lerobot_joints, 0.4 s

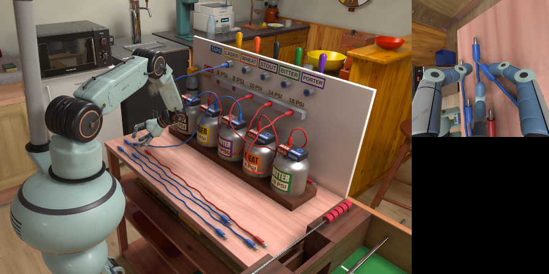R joints -24 68 75 50 65 33, 384 379 35, -54 55 -64, 45 -46 -77, 31, tips 0 -23 146, 20 12 147, -21 12 146. Torso joints 311. Base. Camera -305 -945 844, 57 67 -47, 78 -63 3
{"j1.pos": -23.9, "j2.pos": 68.4, "j3.pos": 75.5, "j4.pos": 50.1, "j5.pos": 64.5, "j6.pos": 33.3, "grip.pos": 22, "thumb_x.pos": 0.0, "thumb_y.pos": -22.8, "thumb_z.pos": 146.3, "index_x.pos": 20.1, "index_y.pos": 11.8, "index_z.pos": 146.5, "middle_x.pos": -21.0, "middle_y.pos": 12.1, "middle_z.pos": 146.1, "t1.pos": 310.6, "forward.pos": 0.0, "left.pos": 0.0, "turn_left.pos": 0.0}

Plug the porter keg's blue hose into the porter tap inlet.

{"j1.pos": -24.1, "j2.pos": 71.3, "j3.pos": 73.5, "j4.pos": 50.7, "j5.pos": 63.8, "j6.pos": 32.6, "grip.pos": 15, "thumb_x.pos": 0.0, "thumb_y.pos": -20.7, "thumb_z.pos": 146.5, "index_x.pos": 17.8, "index_y.pos": 9.9, "index_z.pos": 146.5, "middle_x.pos": -18.0, "middle_y.pos": 10.4, "middle_z.pos": 146.1, "t1.pos": 310.6, "forward.pos": 0.0, "left.pos": 0.0, "turn_left.pos": 0.0}
